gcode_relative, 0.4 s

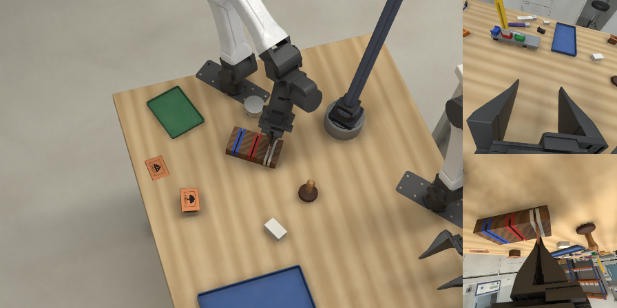R 177 -111 55, 55 15 -82, -26 97 0, 1. L 297 365 127, 71 -44 -54, -55 -83 -5, 75. Camera 1069 260 1696, -43 -23 -87, -54 84 4

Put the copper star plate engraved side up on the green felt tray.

T1 G91 G1 X5.7 Y-12.6 Z36.6 A-2.1 B-0.7 C-4.4 S0.0
